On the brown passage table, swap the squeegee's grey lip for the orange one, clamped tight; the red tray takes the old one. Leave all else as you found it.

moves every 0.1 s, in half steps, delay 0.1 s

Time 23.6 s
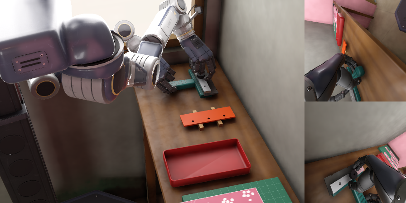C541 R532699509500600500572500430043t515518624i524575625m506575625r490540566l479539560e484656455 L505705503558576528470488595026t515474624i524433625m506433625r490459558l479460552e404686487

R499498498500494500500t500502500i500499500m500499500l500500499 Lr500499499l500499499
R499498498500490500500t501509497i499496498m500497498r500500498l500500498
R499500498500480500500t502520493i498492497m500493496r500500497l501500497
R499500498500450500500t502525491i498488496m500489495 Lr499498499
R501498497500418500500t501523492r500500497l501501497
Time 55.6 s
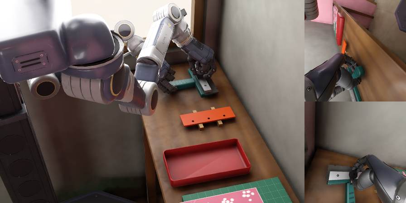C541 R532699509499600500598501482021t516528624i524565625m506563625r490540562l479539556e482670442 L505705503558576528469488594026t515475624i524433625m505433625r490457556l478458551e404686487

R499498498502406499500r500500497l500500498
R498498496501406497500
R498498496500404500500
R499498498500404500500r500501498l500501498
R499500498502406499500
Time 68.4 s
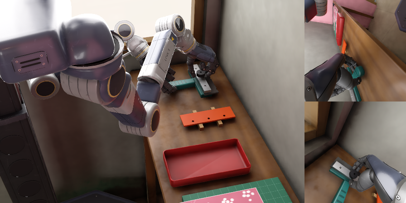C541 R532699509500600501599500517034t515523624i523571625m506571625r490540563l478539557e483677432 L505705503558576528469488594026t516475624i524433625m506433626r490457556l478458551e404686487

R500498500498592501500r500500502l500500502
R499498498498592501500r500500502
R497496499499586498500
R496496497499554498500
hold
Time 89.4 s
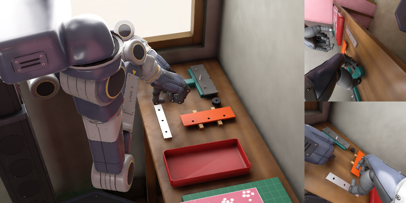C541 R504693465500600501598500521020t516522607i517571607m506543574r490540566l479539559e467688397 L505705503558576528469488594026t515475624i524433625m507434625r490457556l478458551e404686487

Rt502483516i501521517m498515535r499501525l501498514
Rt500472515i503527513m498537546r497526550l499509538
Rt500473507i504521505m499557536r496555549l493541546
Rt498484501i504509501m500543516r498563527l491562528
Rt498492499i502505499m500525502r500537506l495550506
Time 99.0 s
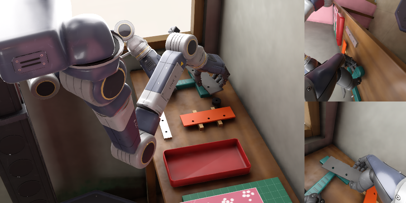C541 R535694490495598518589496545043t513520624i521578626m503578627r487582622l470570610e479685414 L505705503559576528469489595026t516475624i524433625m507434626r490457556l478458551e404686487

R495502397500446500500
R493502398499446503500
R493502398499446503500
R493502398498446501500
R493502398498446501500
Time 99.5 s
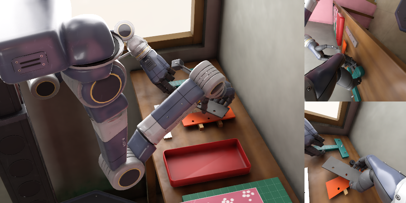C541 R533694464487598514560497580043t513520624i521578626m503578627r487582622l470570610e471688401 L505705503558576528469488594026t516475624i524433625m507434626r490457556l478458551e404686487

R494502400499448503500
R496502412499454503500
R495502428496462502500
R495500437496466502500e531496491
R497500450498472501500e530496467
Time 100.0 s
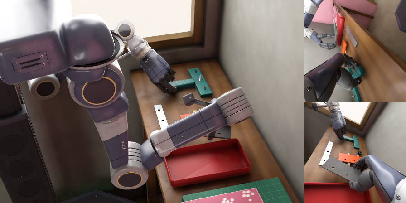C541 R531695437483598506517497599043t513520624i521578626m503578627r487582622l470570610e476687401 L505705503558576528469488594026t516475624i524433625m507434626r490457556l478458551e404686487

R499500462498480501500e524496450
R498500470499486503500e518494446
R497500472499486503500e517492449
R496502471498486501500e513492451
R496500471498486501500e511490452
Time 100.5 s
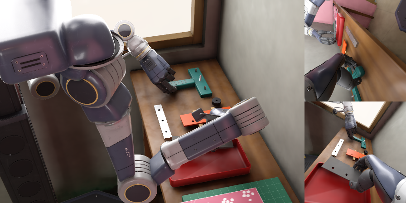C541 R531695428481598502500498600043t513520624i521578626m503578627r487582622l470570610e481686389 L505705503558576528469488594026t516475624i524433625m507434626r490457556l478458551e404686487

R496500471498486501500e514488453
R496500466500482500500e514486448
R495500464501482502500e514482448
R497500477501490502500e509488469
Re504496489
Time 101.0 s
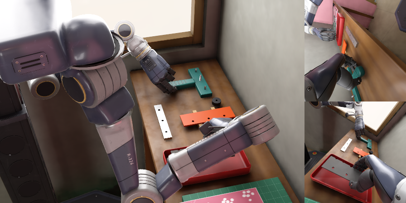C541 R530696418480598499483498599043t513520624i521578626m503578627r487582622l470570610e484682375 L505705503558576528469488594026t516475624i524433625m507434626r490457556l478458551e404686487

hold
hold
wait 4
R496498502
hold
R496498502
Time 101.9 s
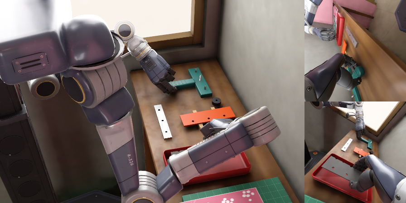C541 R530696418480598499483498599043t513520624i521578626m503578627r487582622l470570610e485682374 L505705503558576528469488594026t516475624i524433625m507434626r490457556l478458551e404686487

hold
hold
R497512499499498498500e495498494
R496524500496498497500e489498488
R496532500e487498487
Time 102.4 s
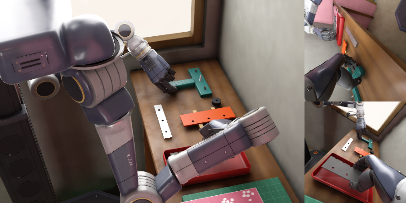C541 R530698418481598498482499598043t513520624i521578626m503578627r487582622l470570610e484682373 L505705503558576528469488594026t516475624i524433625m507434626r490457556l478458551e404686487

R498534501e487500487
R500528500e490500489
R498520501e494498492
R497510499e496498496
Re499500498
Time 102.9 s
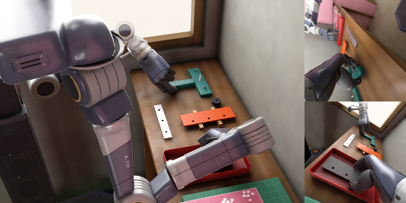C541 R530705418481598497482500598043t513520624i521578626m503578627r487582622l470570610e481681370 L505705503558576528469488594026t516475624i524433625m507434626r490457556l478458551e404686487

hold
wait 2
Rt501508499i500496500m500496499
R498498501t500501500i500499500m500499500e503496492
Rt500498500i500501500m500501500r500502500l500502500e504496489
Rt500497500i500503500m500503500r500503500l500503500
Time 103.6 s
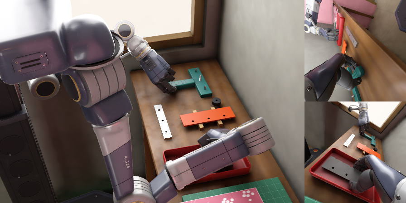C541 R530705418481598497482500598045t513519624i521578627m503578627r487582622l470570610e481681369 L505705503558576528469488594026t516475624i524433625m507434626r490457556l478458551e404686487

Rt500497500i500504500m500504500r500505500l500505500
Rt501496500i500504499m500503499l500508499
Ri500501499m500500499r500500499l501510499
Rt502498500i500499499r500497500l502507499
Rm501499499r500495500
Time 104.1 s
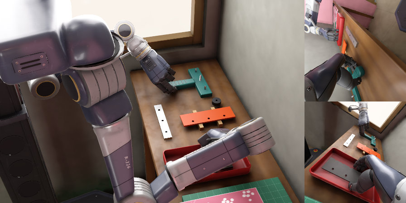C541 R530705418481598497482500598053t513514624i521582626m503582626r487586622l471580609e481681369 L505705503558576528469488594026t516475624i524433625m507434626r490457556l478458551e404686487

Ri500499500r500496500e502496490
hold
Re503492487
R498490501i500499500e507488479
R499478498e513484473
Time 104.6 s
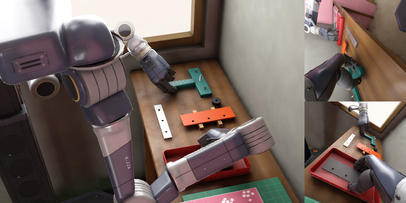C541 R530705419481598497482500598052t515513624i521581626m504580625r487581621l472583609e482680367 L505705503558576528469488594026t516475624i524433625m507434626r490457556l478458551e404686487

R499466498e520478468
R498454501e524472463
R498454501e524472468
R496464502e519478475
R498476501e512486485
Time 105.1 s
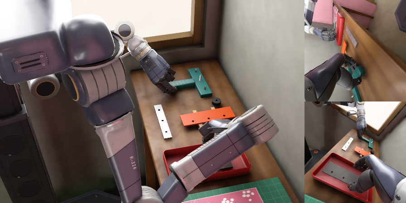C541 R530697418482598497482500598052t515513624i521580626m504581625r487581621l472583609e487673358 L505705503558576528469488594026t516475624i524433625m507434626r490457556l478458551e404686487

Re505494493
R497498499
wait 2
Ri500501500
Rt500494501i500508501m500504501r500493499l500498500
Rt500485501i501517501m501512502r501474488l502484498
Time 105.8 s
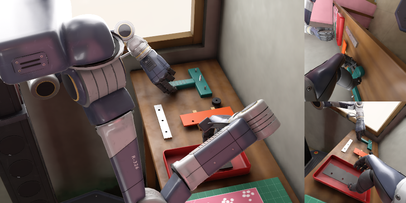C541 R530693418481598497482500598052t515513624i521580626m504581625r487581621l472583609e489672356 L505705503558576528469488594026t516475624i524433625m507434626r490457556l478458551e404686487

Rt500479499i502519500m501520501r502463468l505465486
Rt501481497i502517497m502521499r502469453l506459461
Rr502485463l504475456
Rl500494470
Rt500498500l500501488 Lt503466487m499516493
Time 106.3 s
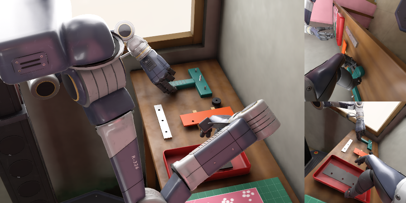C541 R530693418481598497482500598096t515490623i523604625m506605626r490540575l479538573e489672356 L505705503558576528469488594026t516475624i524433625m507434626r490457556l478458551e404686487

Rr500501495l501500496
R498498505t500512502i500490502m500495500
R500498522501500497500t500517502i500483502m500488500
R499496543501500493500t500513501i500485501m500488500
R501494569502498490500t500510500i500490500m500488500
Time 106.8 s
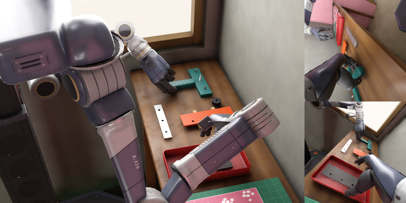C541 R530693420482598497482499598086t515498625i524596626m506601625r490540567l479539560e489672357 L505705503558576528469488594026t516475624i524433625m506434625r490457556l478458551e404686487

R502494589502498490500t500503499i500497499m500490500
R502494597503498487500t500504500i500497500m500495500
R502494602503498487500t500501500i501500500m500499500e551490535
R502494602503498487500t500506500i500497500m500498500r500500498l500501499e556486539
R502496597503498487500t500499500i500500499m500499500r500500499e549488544
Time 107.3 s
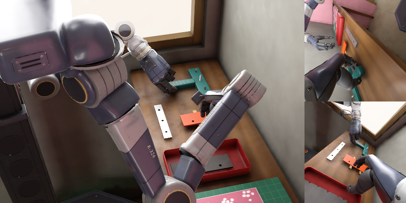C541 R531691444492600498480500598065t515507625i524586625m506588625r490540567l479539560e501671365 L505705503558576528469488594026t516475624i524433625m506434625r490457556l478458551e404686487

R501504582504498489500t500505500i500497500m500497500r500500499l500500499e537492542
R502512562502500490500t500499500i500501500m500499500r500500501l500500501
R500522531502500495500
R499526507i500501500
R499516498502500499500
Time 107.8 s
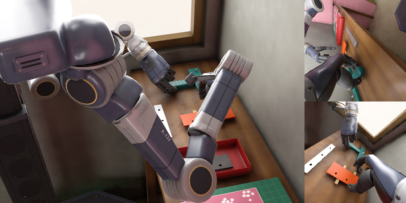C541 R533694464500600499479501598061t515509625i524585625m506585625r490540566l479539560e510669375 L505705503558576528469488594026t516475624i524433625m506434625r490457556l478458551e404686487

Rt500499500
hold
hold
hold
R497512499
R497524499
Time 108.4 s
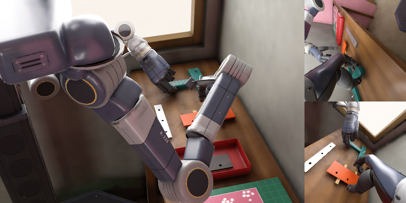C541 R533696464500600500479500598062t515508625i524586625m506585625r490540566l479539560e508670375 L505705503558576528469488594026t516475624i524433625m506434625r490457556l478458551e404686487

R497528499
R497528499
R497524499
R497520499
R499512498
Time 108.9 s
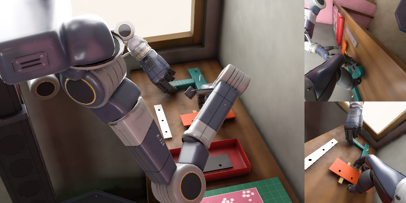C541 R533704464500600500479500598062t515508625i524586625m506585625r490540566l479539560e505673375 L505705503558576528469488594026t516475624i524433625m506434625r490457556l478458551e404686487

hold
hold
R498498501
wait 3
Rt500508500i500491500m500492500
Rt500512500i500487500m500488500
hold
